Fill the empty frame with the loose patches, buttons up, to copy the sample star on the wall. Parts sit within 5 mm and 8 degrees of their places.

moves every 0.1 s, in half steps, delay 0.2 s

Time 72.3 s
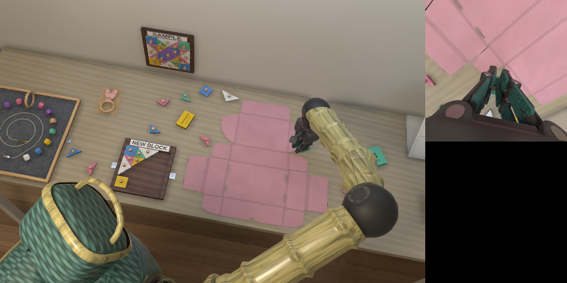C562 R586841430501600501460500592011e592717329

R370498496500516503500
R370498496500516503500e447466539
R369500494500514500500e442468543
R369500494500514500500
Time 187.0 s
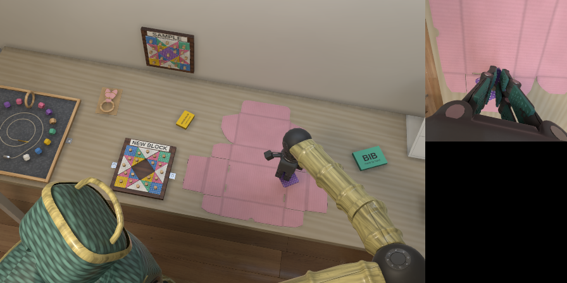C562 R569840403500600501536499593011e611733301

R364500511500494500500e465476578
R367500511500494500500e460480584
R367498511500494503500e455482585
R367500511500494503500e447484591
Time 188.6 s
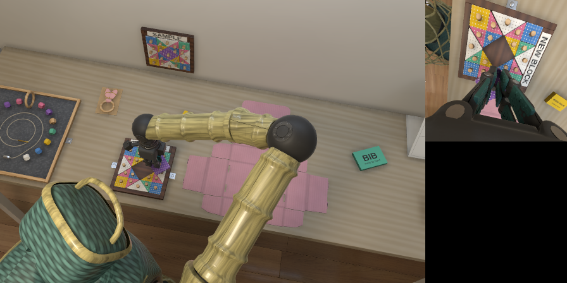C562 R455842411500600500519500598011e552722374

R464548502501498502500e464530532
R488538501501498502500
R498520501
hold
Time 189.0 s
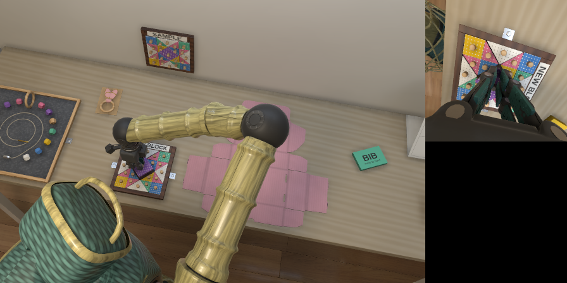C562 R445851412499600500518500598011e542728381

hold
hold
R502500499
hold
R504502499
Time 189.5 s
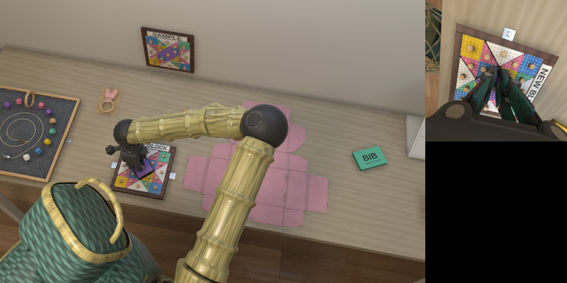C562 R445852412499600500518500598011e542729382

hold
hold
hold
R500502500
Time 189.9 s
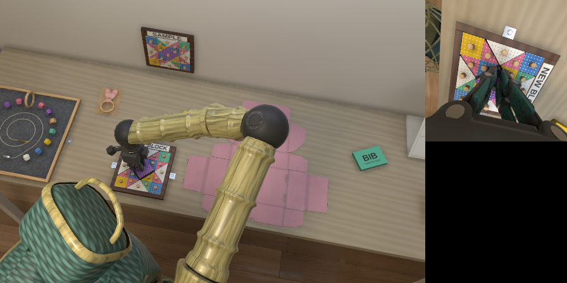C562 R446852412499600500518500598011e543729381

R500506500
R500510500
R498512501
R498510501
R500508500
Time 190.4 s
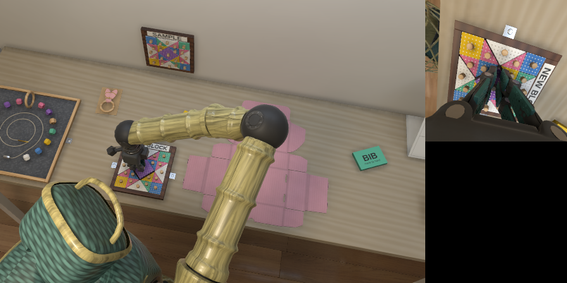C562 R446854412499600500518500598011e542730382

R499506498
hold
hold
R500500500
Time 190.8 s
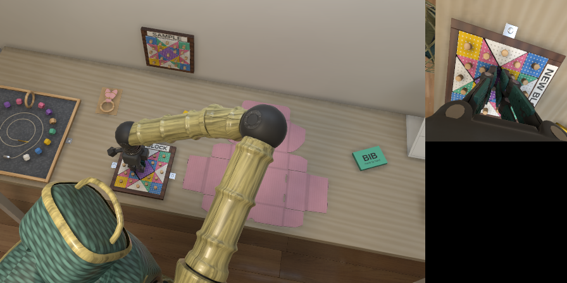C562 R446855412499600500518500598011e542730383

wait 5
R498500501
hold
hold
hold
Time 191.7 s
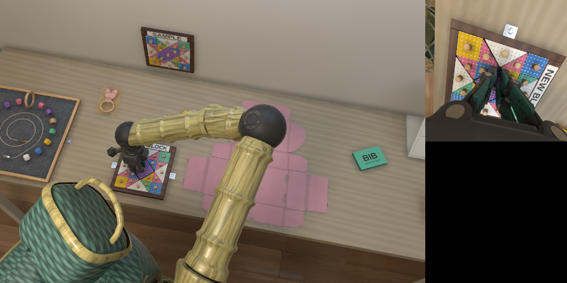C562 R445855412499600500518500598011e542730383

R499500498500500500510
R499500498500500500505
hold
hold
R500488500
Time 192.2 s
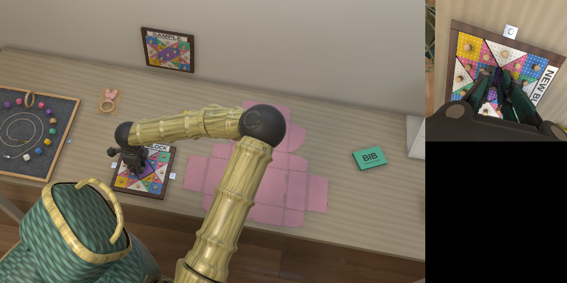C562 R445856412499600500518500598016e541730383

R500470500e510486490
R498442501500500500540e511472482
R496414501500500500540e513456473
R494394502500500500540e514446468
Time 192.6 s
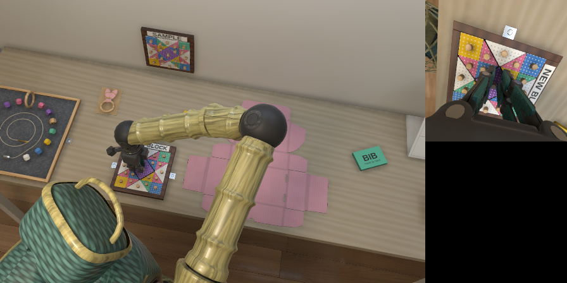C562 R445851412499600500517500598016e543727381

R491388502500500500540e511446467
R490392503499502498522e509452468
R490396503e505456469
R491410502e505462474
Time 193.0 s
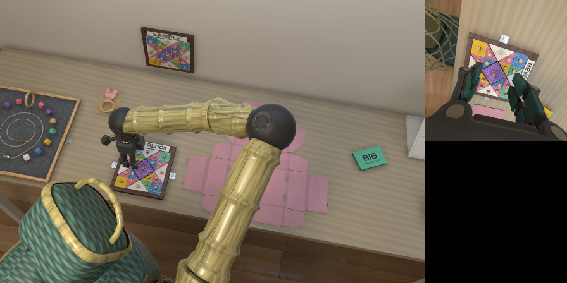C562 R444829412499600501518500598079e545715374

R493432500e503472480
R496460501
hold
hold
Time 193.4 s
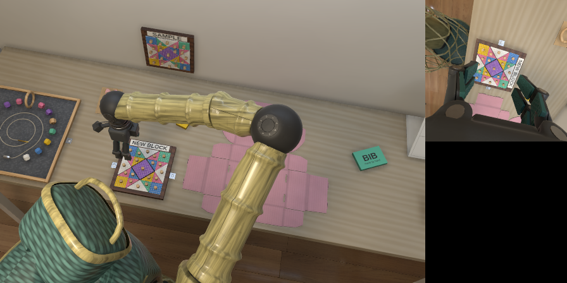C562 R442811413499600500518500598080e546709369

R500500500
hold
hold
hold
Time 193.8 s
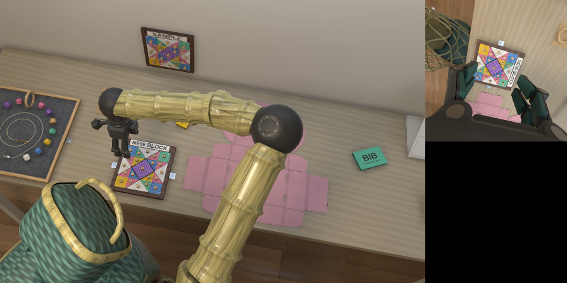C562 R442810413499600500518500598080e546709369

hold
hold
hold
hold
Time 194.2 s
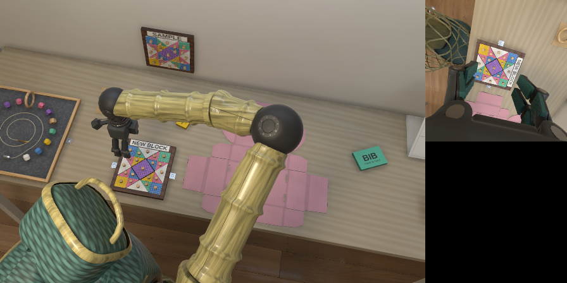C562 R442810413499600500518500598080e546709369

hold
hold
hold
hold
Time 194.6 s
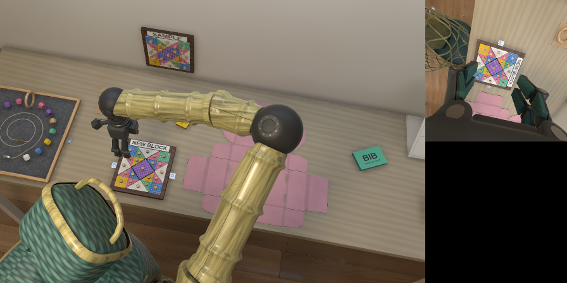C562 R442810413499600500518500598080e546709369

done
